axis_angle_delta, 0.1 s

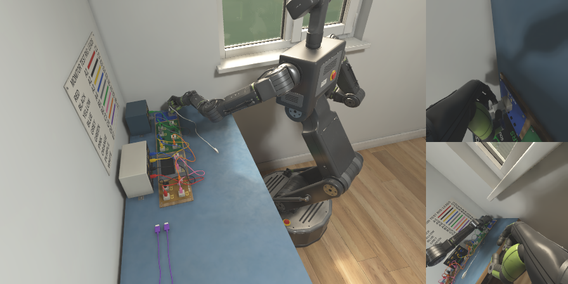R 279 -83 130, 0 100 -9, 100 0 -1, 9, tips 18 30 106, 18 64 108, 7 44 74, -10 40 66, -21 39 60. L 717 341 41, 47 73 -50, -81 57 8, 4, tips 19 -33 107, 18 -59 109, 6 -46 62, -11 -44 55, -22 -42 50. Base. Camera -451 1067 898, 56 -52 -65, -72 -69 -9

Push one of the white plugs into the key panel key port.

right position: -0.1 0.0 0.0; gripper: 0.9; index: 0.0 0.0 0.0; middle: 0.0 0.0 0.0; ring: 0.0 0.0 0.0; little: 0.0 0.0 0.0
left position: -0.1 0.0 -0.5; rotation: -0.63 -0.78 0.00 3.4; gripper: 0.0; thumb: 0.2 -2.2 -1.5; index: 0.5 2.1 -1.5; middle: 0.0 0.0 0.0; ring: 0.0 0.0 0.0; little: 0.0 0.0 0.0
base: 0.0 0.0 0.0
